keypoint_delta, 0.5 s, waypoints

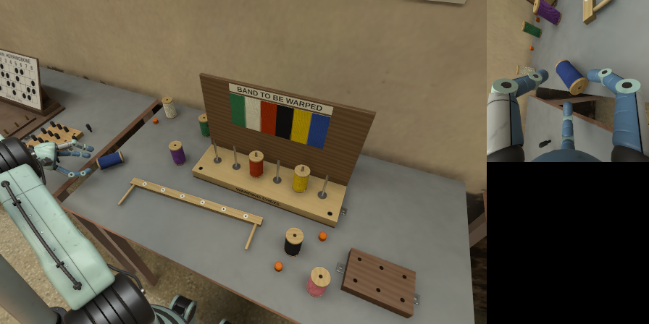R -569 678 640, 78 52 34, -49 85 -19, 68, tips 0 -42 146, 36 21 146, -36 21 146. Base. Camera 753, -3 75 66, 100 4 0

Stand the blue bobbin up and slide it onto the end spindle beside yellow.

R493516501498496511498504501t500500500i500500500m499501500 B500500500
